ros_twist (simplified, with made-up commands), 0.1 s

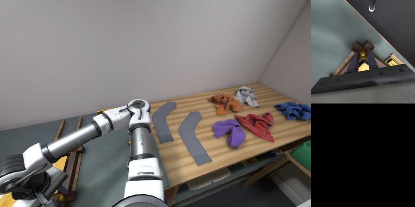R 454 270 902, 0 0 -100, -80 61 0, 24. Base. Camera 252 -25 1428, 74 -23 -64, -30 -96 0

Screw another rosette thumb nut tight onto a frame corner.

twist: {linear: {x: 0.004, y: -0.001, z: 0.000}, angular: {x: 0.01, y: -0.01, z: -2.23}}
gripper: {position: 0.000}
cmd_vel: {linear: {x: 0.000, y: 0.000}, angular: {z: 0.00}}
